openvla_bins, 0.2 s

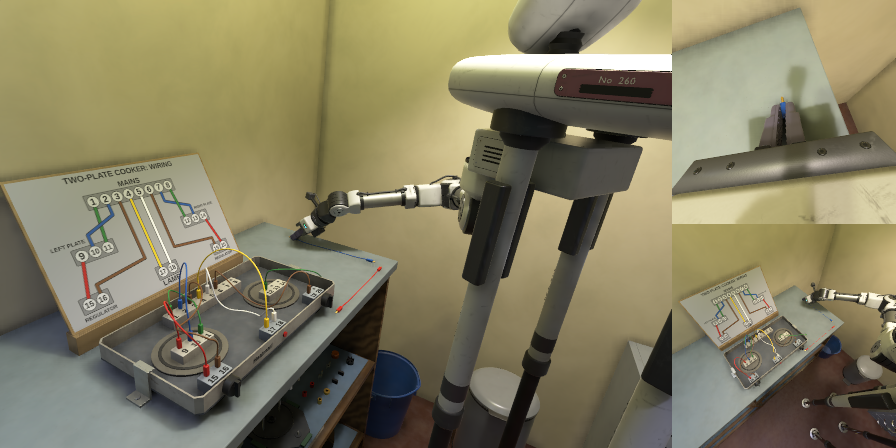R -141 42 1342, -67 47 58, 52 -26 81, 7. Base. Camera 539, 9 -93 -35

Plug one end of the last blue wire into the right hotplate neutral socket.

129 111 121 126 129 127 0 128 128 128
